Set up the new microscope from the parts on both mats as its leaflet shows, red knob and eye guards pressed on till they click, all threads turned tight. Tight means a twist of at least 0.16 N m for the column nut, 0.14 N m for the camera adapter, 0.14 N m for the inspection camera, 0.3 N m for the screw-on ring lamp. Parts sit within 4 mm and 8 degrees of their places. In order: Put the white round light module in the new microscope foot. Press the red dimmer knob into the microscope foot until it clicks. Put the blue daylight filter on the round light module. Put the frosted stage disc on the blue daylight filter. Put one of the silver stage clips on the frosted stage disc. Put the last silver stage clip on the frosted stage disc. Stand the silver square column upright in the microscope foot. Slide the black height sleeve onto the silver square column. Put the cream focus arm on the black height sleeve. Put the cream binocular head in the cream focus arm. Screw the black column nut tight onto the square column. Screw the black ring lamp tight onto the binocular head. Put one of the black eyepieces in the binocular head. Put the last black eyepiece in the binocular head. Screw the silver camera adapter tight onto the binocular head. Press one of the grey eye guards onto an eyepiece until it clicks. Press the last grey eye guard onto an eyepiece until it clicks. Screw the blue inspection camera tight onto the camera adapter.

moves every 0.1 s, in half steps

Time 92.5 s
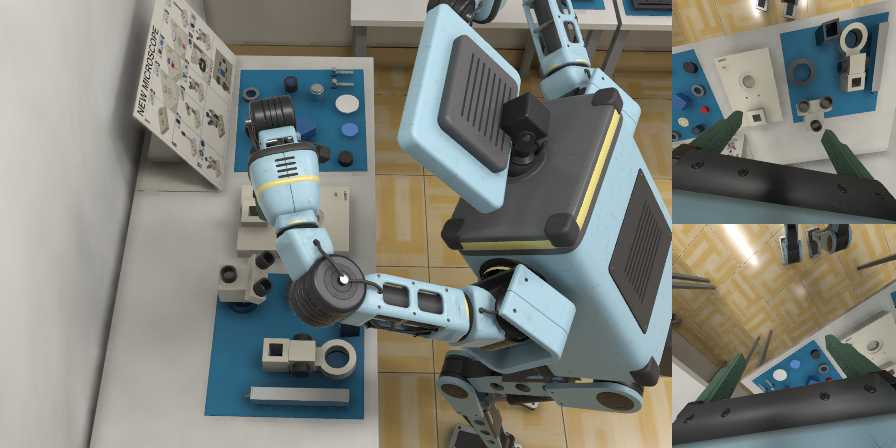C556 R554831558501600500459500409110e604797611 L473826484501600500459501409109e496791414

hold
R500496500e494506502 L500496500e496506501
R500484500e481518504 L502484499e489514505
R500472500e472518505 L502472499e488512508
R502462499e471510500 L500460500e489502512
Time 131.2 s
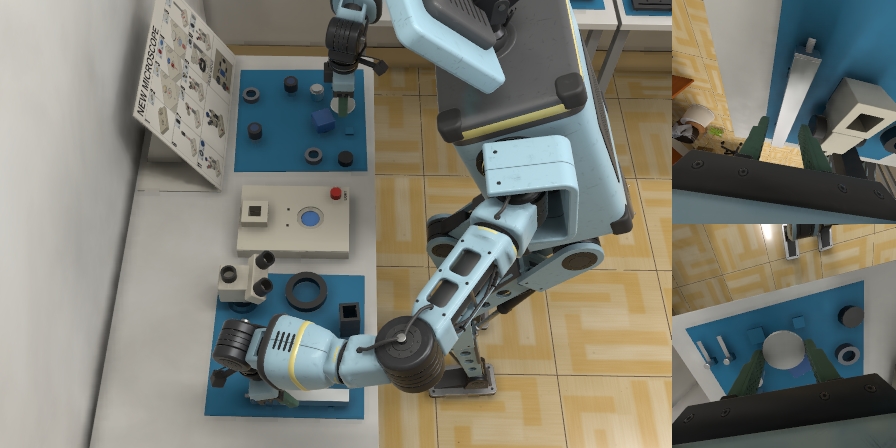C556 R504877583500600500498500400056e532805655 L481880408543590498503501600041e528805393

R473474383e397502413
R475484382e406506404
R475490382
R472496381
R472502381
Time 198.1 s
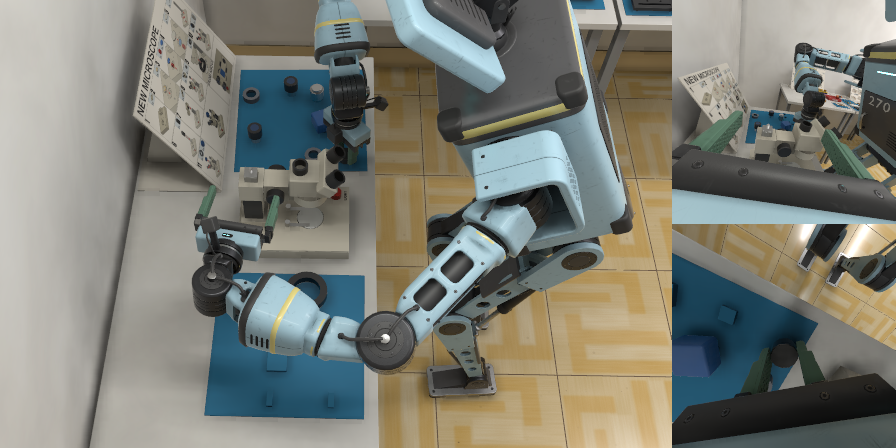C556 R506888557500600501562500422035e502793622 L458822482520509598598500480109e520817403

R487402487e506432505
R475390478e506424498
R467388469e505430487
R456392457e503440476
R445400448e498448465
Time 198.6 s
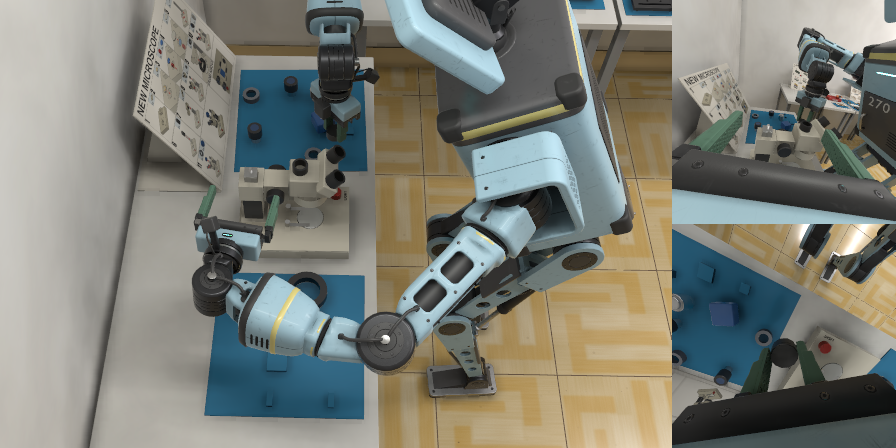C556 R498858550500600501562500422035e504774620 L458821481519509598598500480109e520817403

R437412439
R432420435
R426426430499500503500
R421438426
R417452421
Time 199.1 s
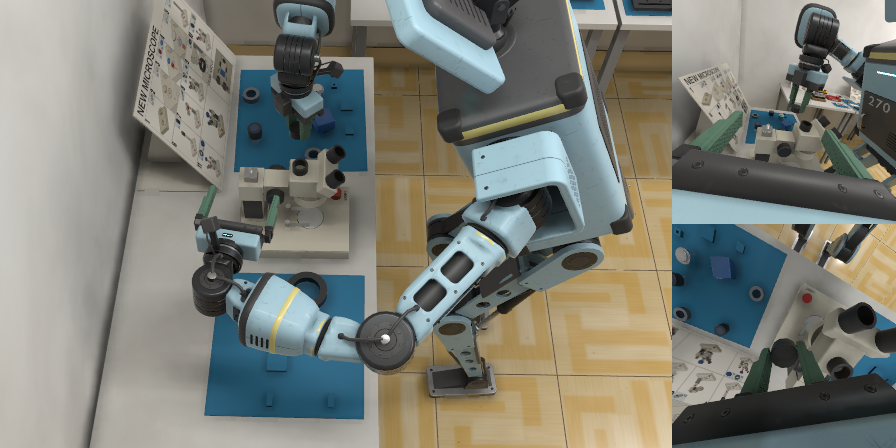C556 R478837532500600501562501422035e500767603 L458822482520509598598500480109e520817403

R415464418e489500401
R415486422
R424506431
R450526454501500504500
R477532480
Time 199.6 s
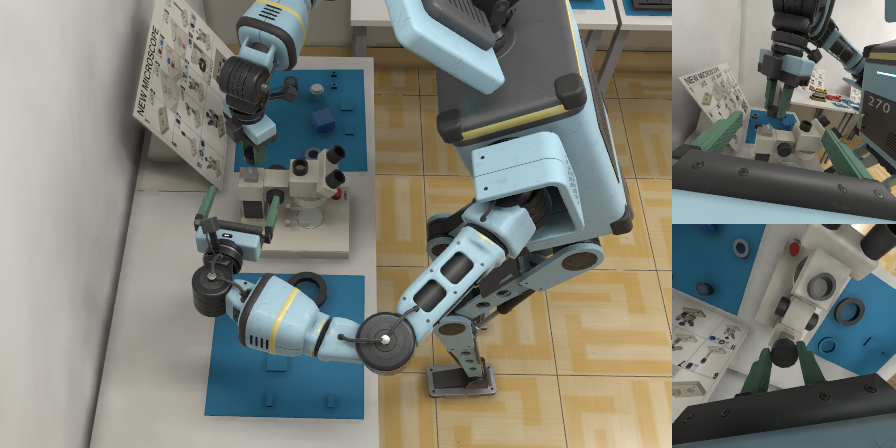C556 R458834513500600501563501422035e497772578 L458822481520509598598500480109e520817403

R491522497
R498508501
hold
R500502500
hold
hold
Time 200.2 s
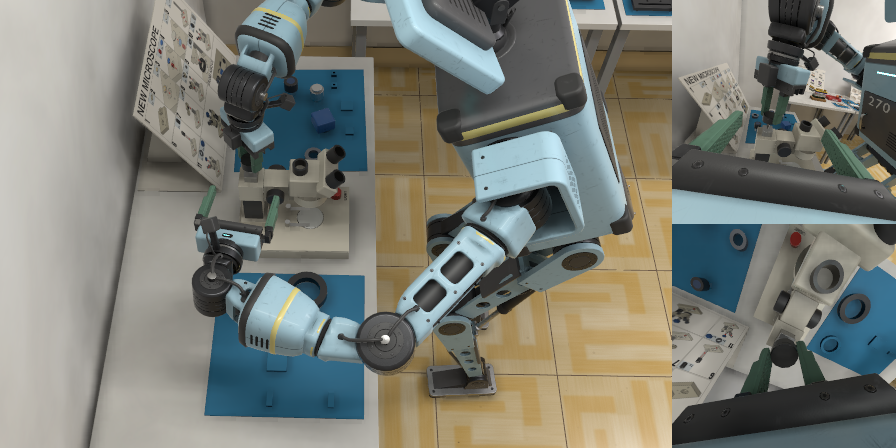C556 R457837512498600501563502422035e497774577 L458822482520509598598500480109e520817403

hold
R499508498501500497500
R499514498
R497518499
R497516499
